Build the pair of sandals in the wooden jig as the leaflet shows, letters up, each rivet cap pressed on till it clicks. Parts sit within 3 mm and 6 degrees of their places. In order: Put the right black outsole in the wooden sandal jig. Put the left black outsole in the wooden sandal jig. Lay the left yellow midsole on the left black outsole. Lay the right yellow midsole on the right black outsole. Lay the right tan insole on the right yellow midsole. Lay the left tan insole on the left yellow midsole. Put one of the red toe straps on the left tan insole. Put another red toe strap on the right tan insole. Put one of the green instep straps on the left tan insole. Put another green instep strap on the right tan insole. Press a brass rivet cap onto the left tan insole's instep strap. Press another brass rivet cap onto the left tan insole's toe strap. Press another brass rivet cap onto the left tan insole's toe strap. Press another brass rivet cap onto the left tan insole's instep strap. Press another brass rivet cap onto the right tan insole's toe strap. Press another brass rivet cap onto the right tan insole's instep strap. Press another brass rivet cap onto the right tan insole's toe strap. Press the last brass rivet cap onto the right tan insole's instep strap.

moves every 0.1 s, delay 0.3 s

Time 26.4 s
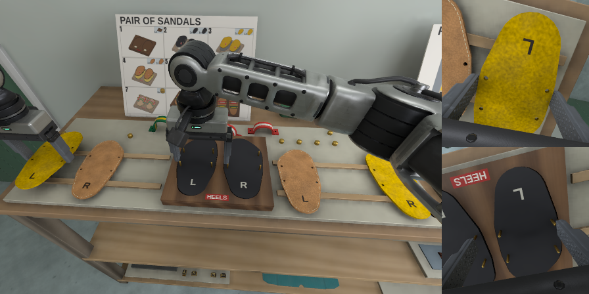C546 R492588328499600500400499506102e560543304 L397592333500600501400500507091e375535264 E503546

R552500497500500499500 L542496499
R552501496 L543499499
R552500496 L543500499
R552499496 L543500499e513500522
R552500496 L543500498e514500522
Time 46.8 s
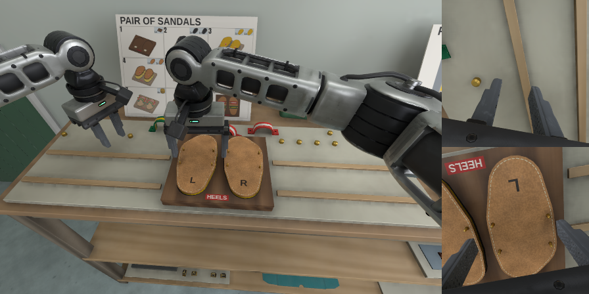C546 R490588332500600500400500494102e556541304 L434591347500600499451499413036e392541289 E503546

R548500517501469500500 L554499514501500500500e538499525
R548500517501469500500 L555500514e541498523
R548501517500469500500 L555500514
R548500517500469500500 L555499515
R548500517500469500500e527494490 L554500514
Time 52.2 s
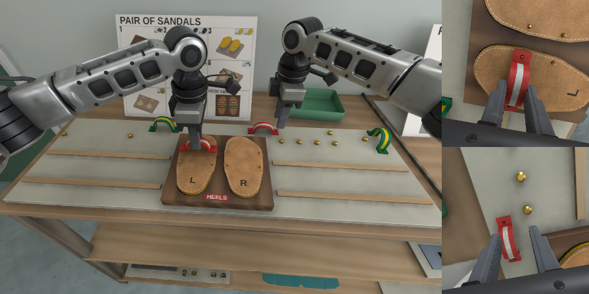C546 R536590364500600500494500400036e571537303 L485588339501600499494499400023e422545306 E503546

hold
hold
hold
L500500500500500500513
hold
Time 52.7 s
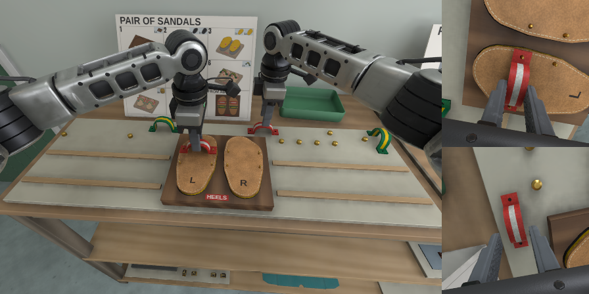C546 R531592367500600500494500400036e566538304 L485589339501600498494498400023e422544306 E503546

hold
hold
R500503499 L500496500
R500508499 L499488501
R501511500 L494485507
R501511500 L486489515
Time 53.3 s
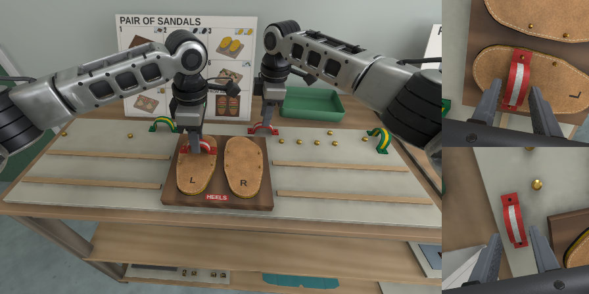C546 R531592367500600500494500400036e566538304 L485589339501600498494498400036e422544306 E503546

R500509500 L476495525
R500508500 L468497533
R500506500 L465499538501501500500
L464500539
L465502537501500501500
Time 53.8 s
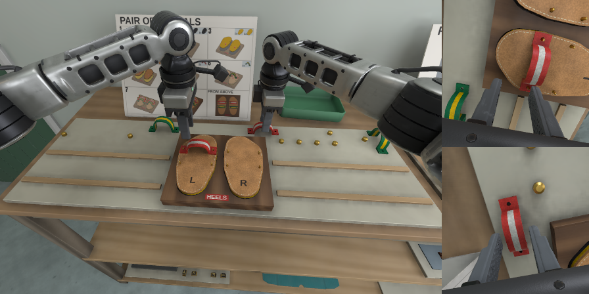C546 R531598367500600500494500400036e566541303 L475584350501600498494498400036e419541306 E503546

L468505533
L476510525
L487514515
L495512507
hold
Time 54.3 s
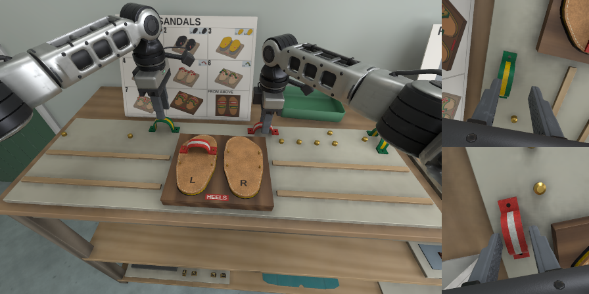C546 R531598367500600500494500400036e566541303 L458586368501600499493499400036e421539307 E503546

L500501500
hold
hold
R499500500500500500482
hold
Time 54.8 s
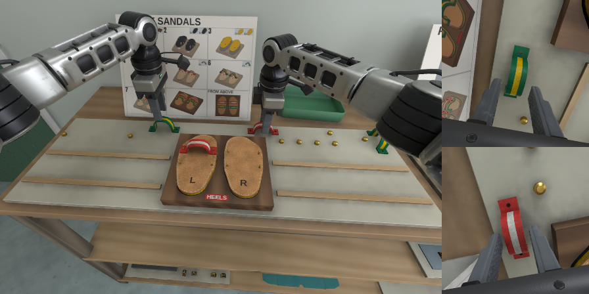C546 R531598367500600500494500400036e566541303 L456589370500600499493499400036e422540307 E503546

hold
hold
R500496500500500500494 L500502500
R500488499e503490501 L500507499501500501500
R498477496 L500510499
R495469491 L499510500
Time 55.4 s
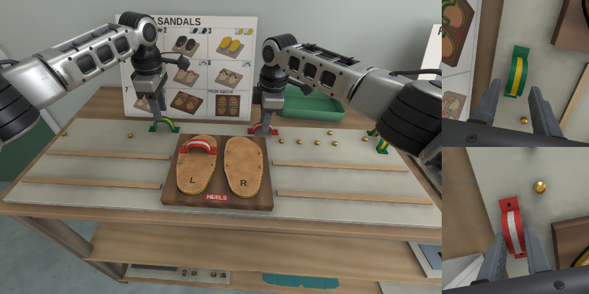C546 R531598367500600500494500400023e566541303 L456589370500600499493499400036e422540307 E503546

R490469482 L499510500
R483475471 L500509500
R478485463 L500505500
R476494458499501500500 L500502500
R476500459
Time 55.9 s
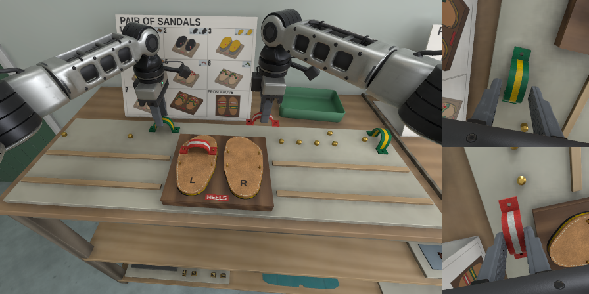C546 R526584359500600501494501400023e572534303 L456595370499600500493500400036e421543307 E503546

R478503464e503503499
R484507473e501501500
R491510484e500504500 Le499495501
R496509492
R498505497500500500500
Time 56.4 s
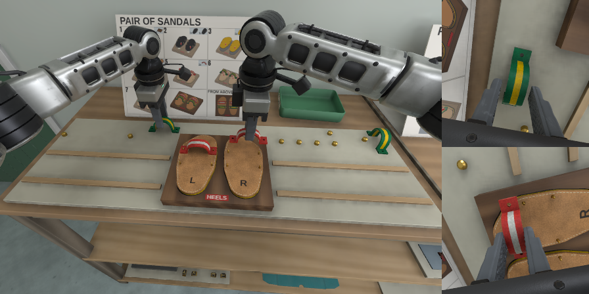C546 R515583339500600501494501400023e576536302 L456595370499600500493500400036e422543307 E503546

hold
hold
hold
R500501501
R500502501501500500500
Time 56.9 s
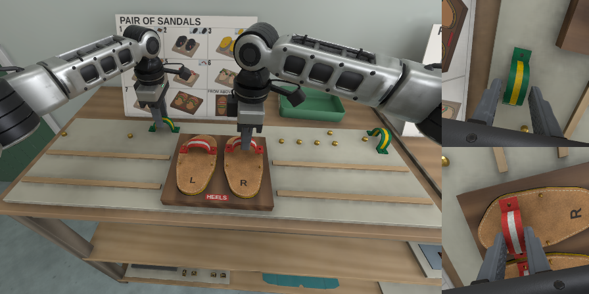C546 R513586337500600500493500400023e576537301 L456595370499600500493500400036e421541307 E503546

R500504500
R500504500
R500504500
R500504500
R500504500
R500504500
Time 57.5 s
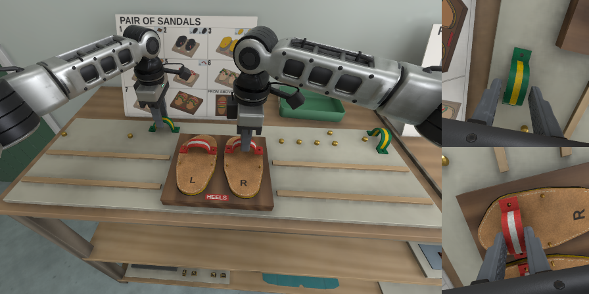C546 R513587337500600501493501400023e576538301 L456595370499600500493500400036e421541307 E503546

hold
hold
hold
R500500500501500500513 L500500500500500500481
hold
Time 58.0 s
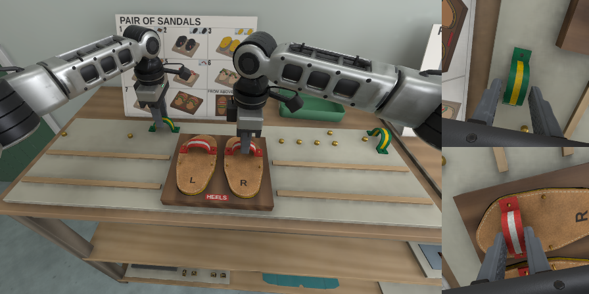C546 R513589337500600501493501400023e576539301 L456595370499600500493500400036e421541307 E503546

hold
hold
hold
hold
hold
hold
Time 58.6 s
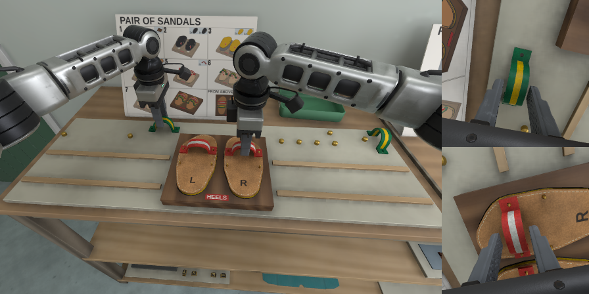C546 R513589337500600502493502400036e576539301 L456595370499600500493500400023e421541307 E503546

R500496500 L500496500500501500500
R500490500 L500487500500502500500
R505487501500502500500 L501480499500509500500
R513489502499506500500 L502477498500520500500
R523492504499512500500 L503477496500529500500
R532495506500517500500 L504477493500535500500
R539497507500519500500 L507479490500538500500
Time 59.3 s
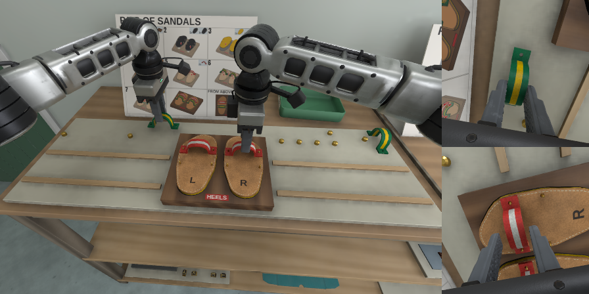C546 R515585338500600502491502400036e578537301 L457589369499600501482500402023e421538307 E503546

R543499508500520500500 L509482487499538500500
R544500509500521500500 L511486484499538500500
R544500509500521500500 L512490482500538500500e493494498
R544500509500521500500 L512493481500538500500
R545500509500521500500e520496487 L513496481499538500500
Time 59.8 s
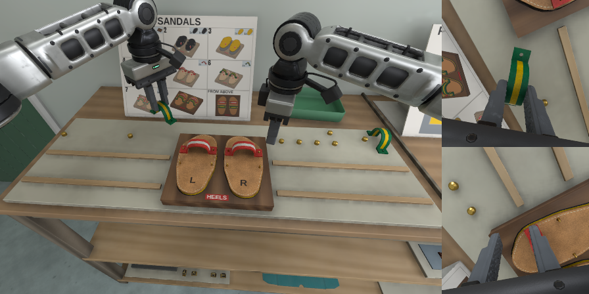C546 R535583341500600502459502409036e592537295 L460578364500600501424500435023e418534306 E503546

R545500508500520499500 L514499480499537500500
R544499508500520500500 L514500480500537500500
R544500509500521500500 L514499480500538500500
R544500509500521500500 L514500480499538500500
R544500508500520500500 L513500480499538500500e498499499
